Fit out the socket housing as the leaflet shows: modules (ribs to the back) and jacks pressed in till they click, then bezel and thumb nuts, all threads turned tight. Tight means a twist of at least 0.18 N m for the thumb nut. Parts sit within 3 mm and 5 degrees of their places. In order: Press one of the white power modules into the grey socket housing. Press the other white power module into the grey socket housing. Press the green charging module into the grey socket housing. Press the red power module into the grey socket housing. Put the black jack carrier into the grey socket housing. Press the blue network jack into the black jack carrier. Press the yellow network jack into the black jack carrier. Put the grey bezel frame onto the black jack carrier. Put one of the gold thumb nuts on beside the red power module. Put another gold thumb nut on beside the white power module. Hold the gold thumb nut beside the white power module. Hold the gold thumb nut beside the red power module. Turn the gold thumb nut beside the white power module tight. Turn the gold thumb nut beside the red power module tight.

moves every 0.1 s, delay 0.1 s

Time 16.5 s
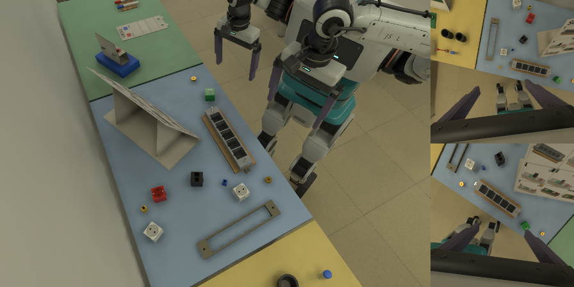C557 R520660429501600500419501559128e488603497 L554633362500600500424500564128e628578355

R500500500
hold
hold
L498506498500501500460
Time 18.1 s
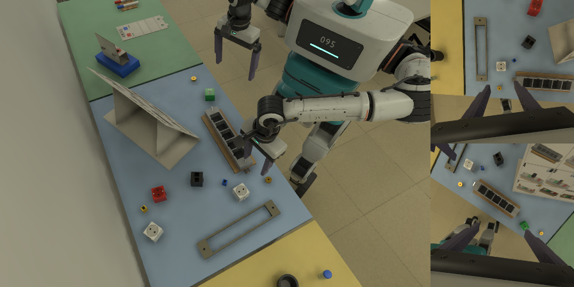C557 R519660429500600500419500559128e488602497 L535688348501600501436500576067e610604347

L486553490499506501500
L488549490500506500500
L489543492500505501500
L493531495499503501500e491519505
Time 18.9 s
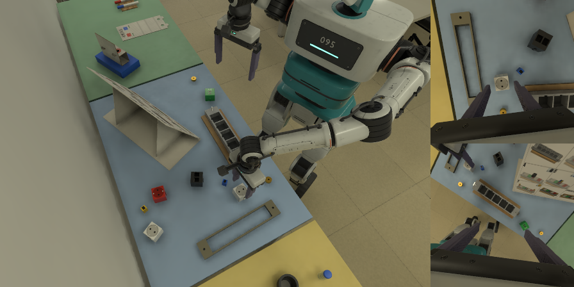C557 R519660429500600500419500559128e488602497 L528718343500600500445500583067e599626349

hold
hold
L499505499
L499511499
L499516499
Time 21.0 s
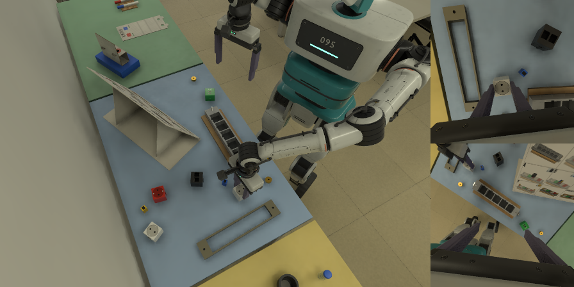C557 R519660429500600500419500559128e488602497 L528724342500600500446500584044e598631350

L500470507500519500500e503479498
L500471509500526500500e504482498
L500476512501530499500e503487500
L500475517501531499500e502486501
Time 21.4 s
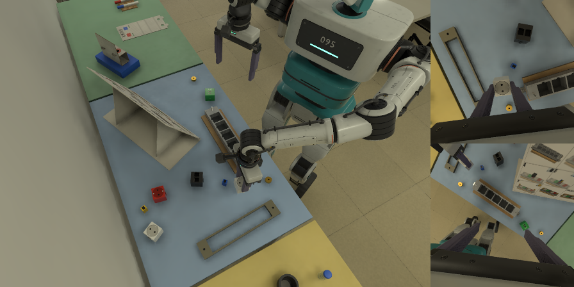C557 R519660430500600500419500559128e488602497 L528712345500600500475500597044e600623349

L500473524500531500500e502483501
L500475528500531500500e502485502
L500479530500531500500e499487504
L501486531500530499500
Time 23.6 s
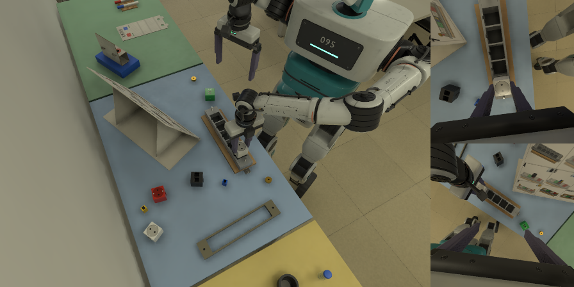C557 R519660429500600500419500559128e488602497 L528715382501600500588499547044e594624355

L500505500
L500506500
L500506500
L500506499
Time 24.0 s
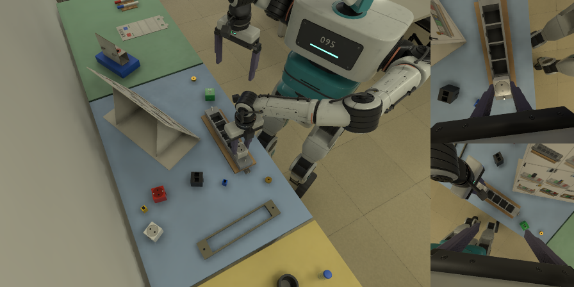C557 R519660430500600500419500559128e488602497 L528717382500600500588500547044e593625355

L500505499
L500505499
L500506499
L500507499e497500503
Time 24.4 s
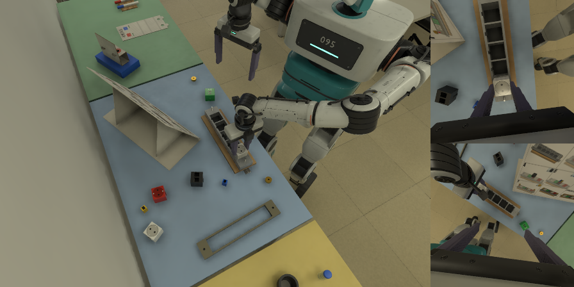C557 R519660430500600500419500559128e488602497 L528719382501600501588499547044e593626355

L500508499
L500507499
L501508499
L501510499
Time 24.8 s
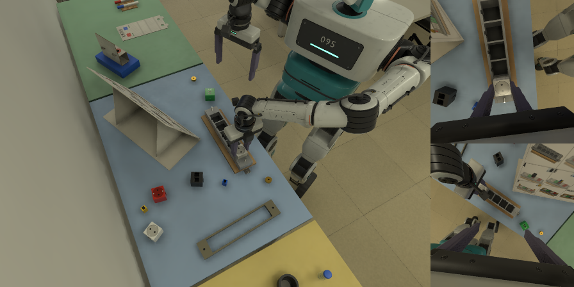C557 R520660430500600500419500559128e488602497 L528720382501600500588499547044e593627356

L500511499
L500512499
L501512499
L501512499
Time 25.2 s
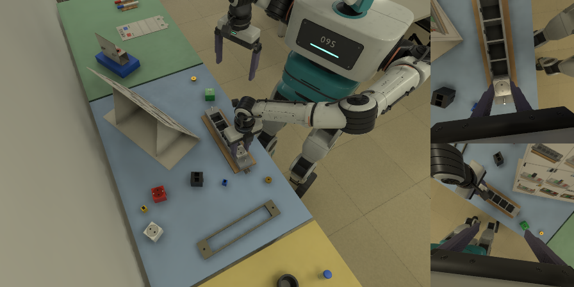C557 R520660430500600500419500559128e488602497 L528722382501600501588499547044e592628356

L501512499
hold
L501511499
L500501499
hold
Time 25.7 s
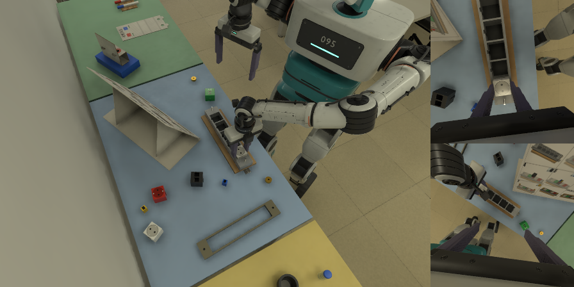C557 R520660430500600500419500559128e488602497 L528722382500600500588500547044e592628356

hold
hold
hold
hold
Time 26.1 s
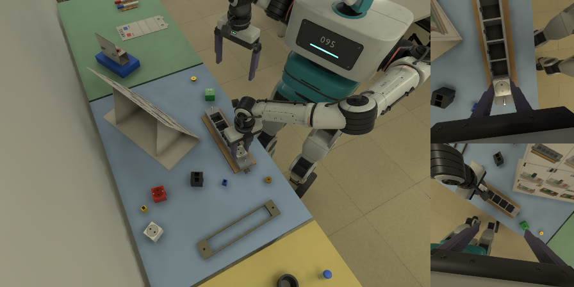C557 R519660430500600500419500559128e488602497 L528722382500600500588499547044e592628356

L500500500
hold
hold
hold
L500500500500500500515
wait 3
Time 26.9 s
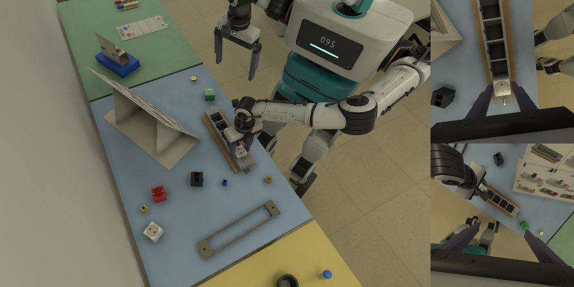C557 R519660429500600500419500559128e488602497 L528722382500600500588500547059e593628356

L500498500
L500492499
L500485499
L501479500
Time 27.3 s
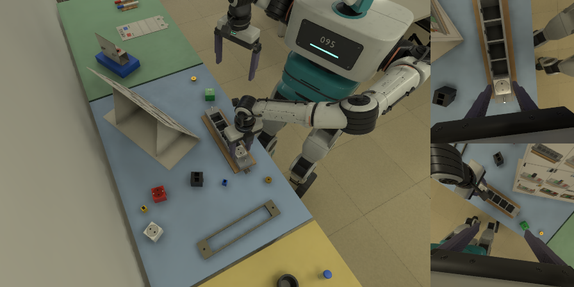C557 R519660429500600500419500559128e488602497 L528720381500600500588500547059e593627355

L502478498500498500500
L504483492500494500500
L508487483500487500500
L513485472500479500500e518485485
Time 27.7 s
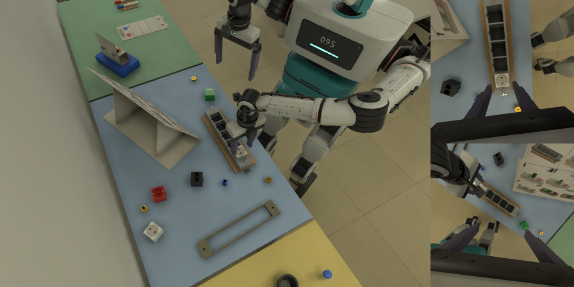C557 R519660430500600500419500559128e488602497 L529712379500600500585500553059e595622353

L516482463500473500500e522482483
L519481459500470500500
L521482456500469499500
L522483453500469499500
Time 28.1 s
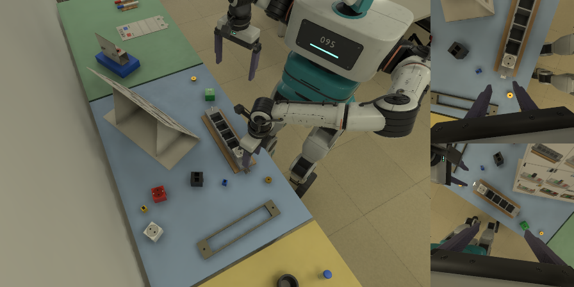C557 R519660429500600500419500559128e488602497 L537704362500600500556501583059e605616346

L522486451500471500500e529489485
L523492450500475500500
L524499448500478500500
L524506448500480499500
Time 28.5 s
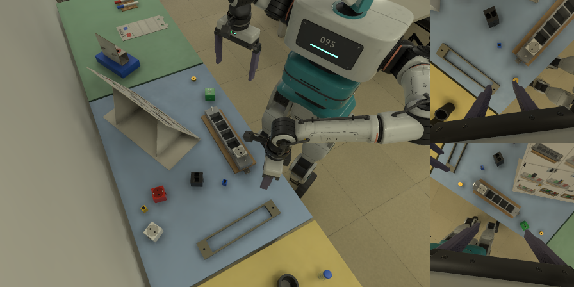C557 R519660430500600500419500559128e488602497 L547699341500600500517500599059e618612339

L522509449499480499500e518507491
L520507451499475500500e515502494
L520503453500471500500
L520502454500472500500
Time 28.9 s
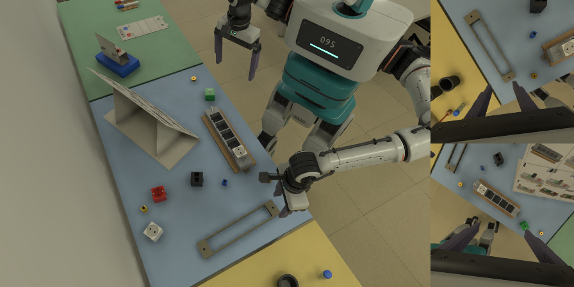C557 R519660429500600500419500559128e488602497 L557702319500600500481500598059e627614334

L517503460499477500500
L512502472499485500500
L507500484499492500500
L503500493
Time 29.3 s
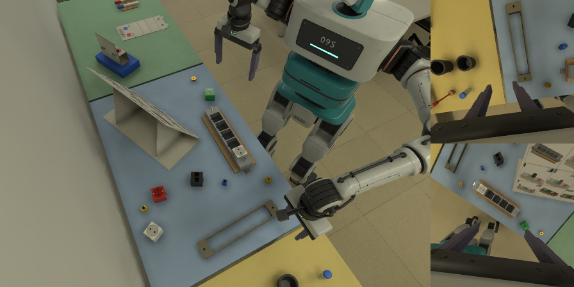C557 R519660429500600500419500559128e488602497 L564703304500600500452500588059e631617333

hold
hold
hold
B501500498
B504500490
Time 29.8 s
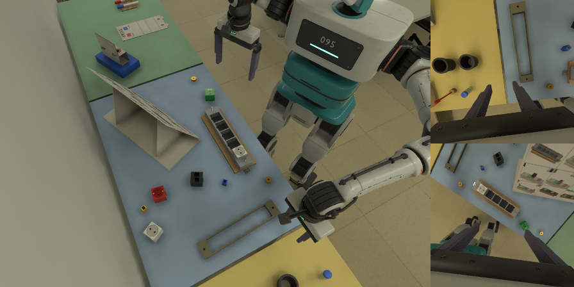C557 R519660429500600500419500559128e488602497 L564703303500600499451500587059e632618333

B510500477
L498500500 B517499464
R498501500 B522499452
L498501501 B526499442
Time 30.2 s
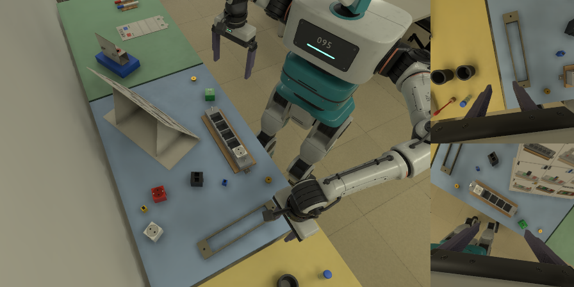C557 R515660433500600500423500564128e488602502 L552702303499600499457500590059e621617329

R500500501 B529498434
B531498429
L499500500 B533498427
B533498427
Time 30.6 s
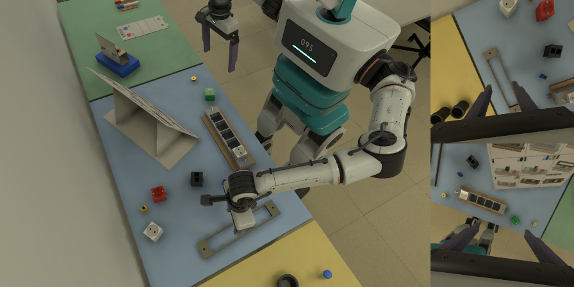C557 R504660444500600500437500578128e491602517 L514702310500600500476500597059e586618321

B531498430
L500500501500500500500 B529498435
B526498442
B521499451
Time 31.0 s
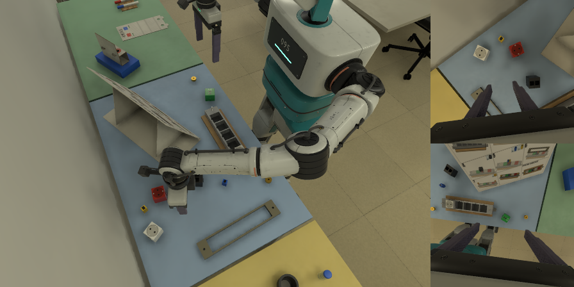C557 R494660458500600500456500590128e497602532 L475703325500600500497500600059e548618321

L500500499 B516499463
L501499498 B511500476
B505500489
R500500499 L502500498
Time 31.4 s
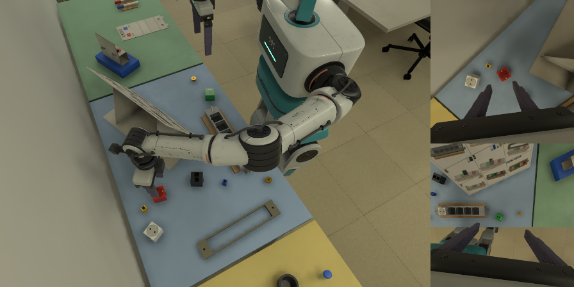C557 R489660467500600500467500594128e502602540 L455703337500600500509500600059e527618324

L502499499
hold
hold
L499501498500496500508
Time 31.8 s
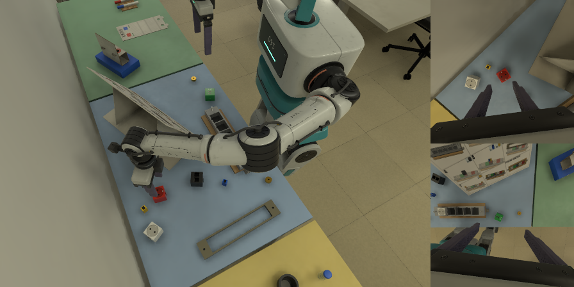C557 R489660467500600500467500594128e502602540 L455702337500600500509500600059e527618324

L500502496500491501500
L499505492500484502500
L498507487500478503500
L497509483499475505500
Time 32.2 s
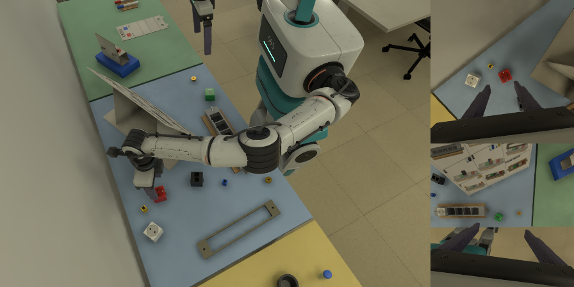C557 R489660467500600500467500594128e502602540 L454703335498600499495501600067e527618323

L497510478498473507500e509497491
L497511470498472506500
L498513464499471505500
L498516461498470503500e503516494
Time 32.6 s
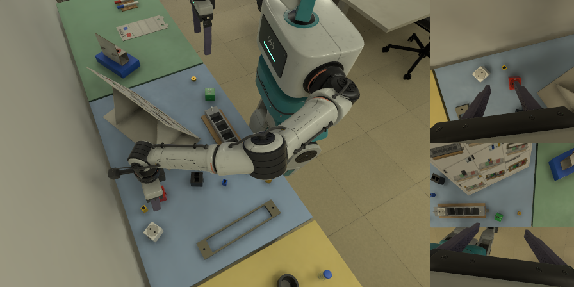C557 R489660467500600500467500594128e502602540 L453708325491599495456501590067e530618319

L498515462498471502500
L499513467499475501500
L499510475499480501500
L499508485499487501500
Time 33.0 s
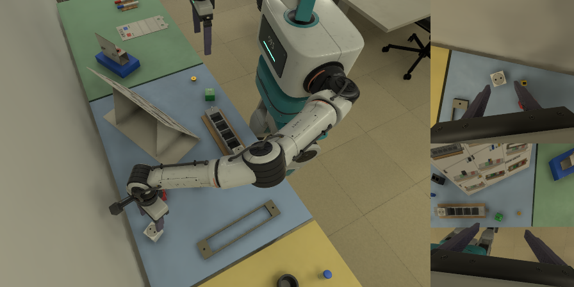C557 R489660467500600500467500594128e502602540 L453714309491599489422500563067e530625318

L499507493499494501500
L500506498
L500503500
L500501500
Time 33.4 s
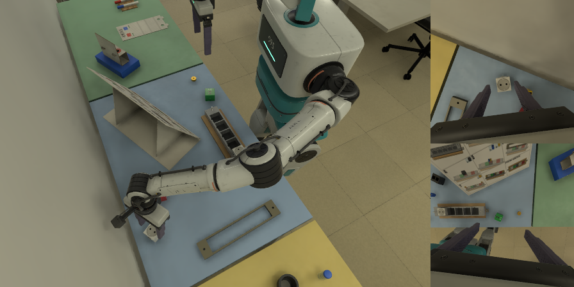C557 R489660467500600500467500594128e502602540 L453718304492599487415500553067e529628319

hold
hold
L498505500
L496511501
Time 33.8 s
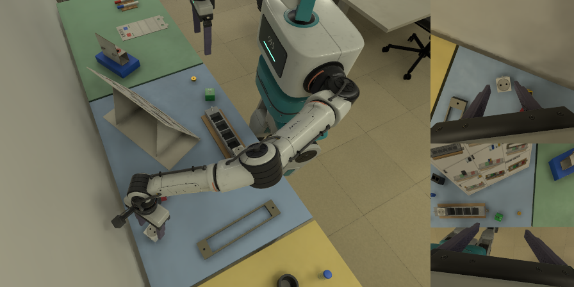C557 R489660467500600500467500594128e502602540 L453718304492599487415500553067e529628319

L497516501501501499500
L499517500
L500513500500500500500
L500507500
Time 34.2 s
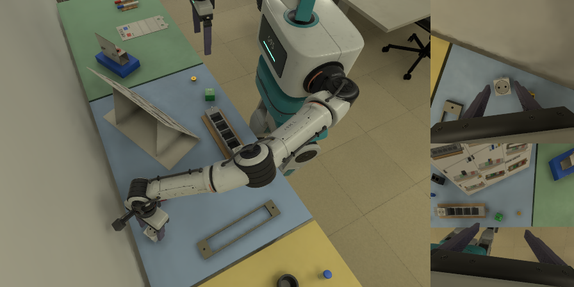C557 R489660467500600500467500594128e502602540 L452725305493599488416501554067e527632321

L500503500
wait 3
L500500500500500500460
L500500500500500500460
L500500500500500500460
hold
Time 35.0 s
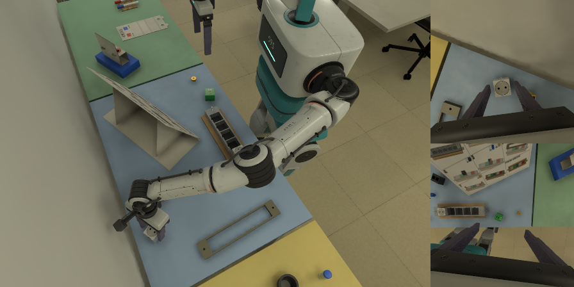C557 R489660467500600500467500594128e502602540 L452726305493599488416500553067e527634322

L500500500500500500460
L500500500500500500490
L500496500500500500490
L500489501500500500490
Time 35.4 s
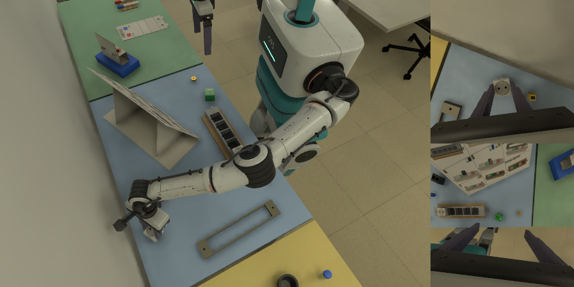C557 R489660467500600500467500594128e502602540 L452726305493599488416500554044e527634322

Re500500499 L505479508500501500500e508480492
L515472519500504500500e515469485
L524471531500506500500e524469480
L530475540501508499500e526479480
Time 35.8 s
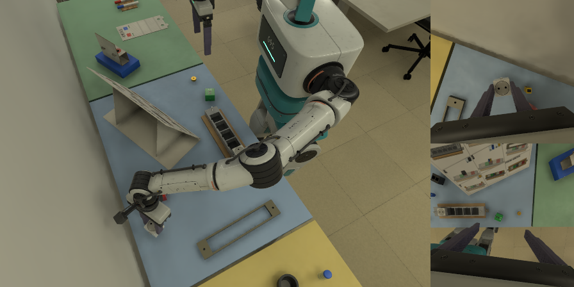C557 R489660467500600500467500594128e502602540 L454718309492599487417500556044e531625318

L532480544501508499500
L533483546501508499500
L533487549500508499500
L531491551500508499500
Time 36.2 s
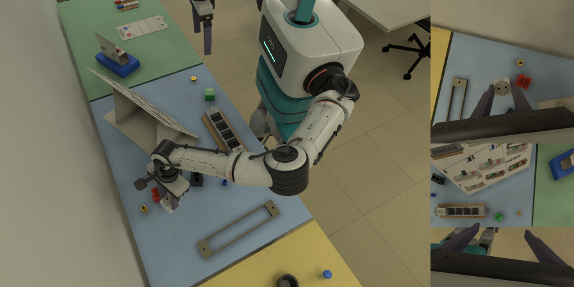C557 R489660467500600500467500594128e502602540 L468708328490599489424500565044e541617311

L529494552500507499500
L527495553501507499500e493489508
L526495554501507500500e489488512
L526496555501507500500e485491515
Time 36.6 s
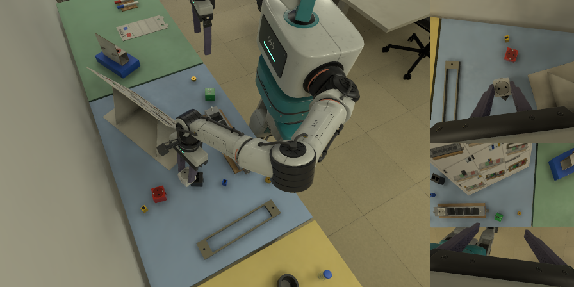C557 R489660467500600500467500594128e502602540 L480705350489599489432500573044e541612312

L525497554500507499500e481494518
L525497554500506499500e478492523
L525498554501506499500e476492529
L525498554501506500500
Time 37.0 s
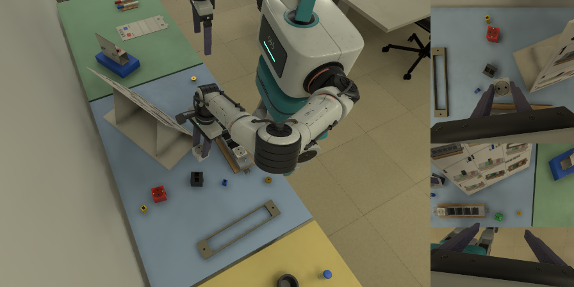C557 R489660467500600500467500594128e502602540 L491703375488599490440500580044e533608320

L526499554501506500500
L526500553500506500500
L524502551500506499500
L522505548501505499500e480501543
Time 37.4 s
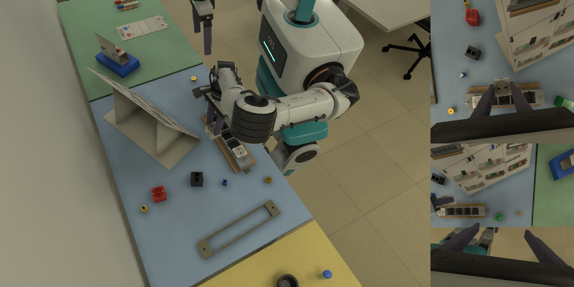C557 R489660467500600500467500594128e502602540 L502703398487599491447500585044e521606336

L517510536501504500500
L510515521501503500500
L504519509
L500519502
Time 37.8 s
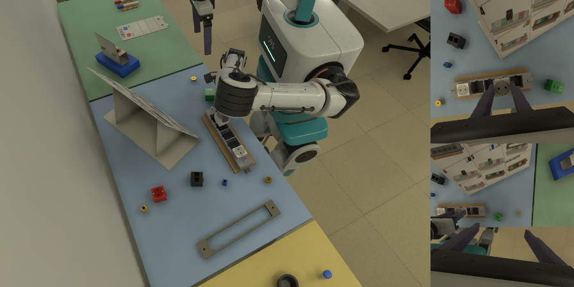C557 R489660467500600500467500594128e502602540 L509707414487599492453501588044e514608352

L500515500
L500509500
L500504500
hold
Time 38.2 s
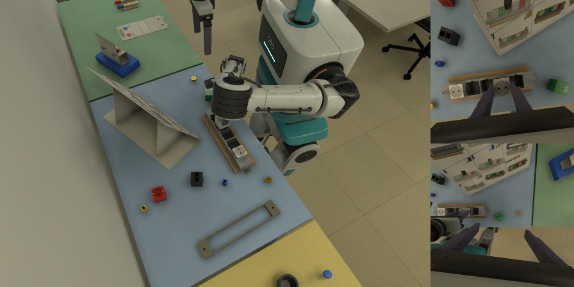C557 R489660467500600500467500594128e502602540 L510714415487599493453500588044e512612353

hold
L500500499
L500501499
L500503498
L500504499
